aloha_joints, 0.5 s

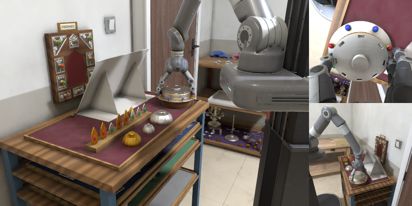R joints 70 39 8 110 -20 37 -60, 291 -456 82, 0 0 -100, 100 -7 0, 139, tips 0 -83 177, 30 96 176, 0 80 178, -30 95 176. Torso joints 864. Base. Camera 380 871 486, 2 -94 -34, -100 -2 0
[1.223, 0.687, 0.147, 1.918, -0.346, 0.638, -1.047, 0.91, 0.000, -0.083, 0.177, 0.030, 0.096, 0.176, 0.000, 0.080, 0.178, -0.030, 0.095, 0.176, 0.864, 0.000, 0.000, 0.000]

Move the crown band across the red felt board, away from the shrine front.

[1.219, 0.675, 0.145, 1.923, -0.348, 0.643, -1.045, 0.82, 0.000, -0.052, 0.181, 0.030, 0.095, 0.176, 0.000, 0.031, 0.179, -0.030, 0.095, 0.176, 0.863, 0.000, 0.000, 0.000]
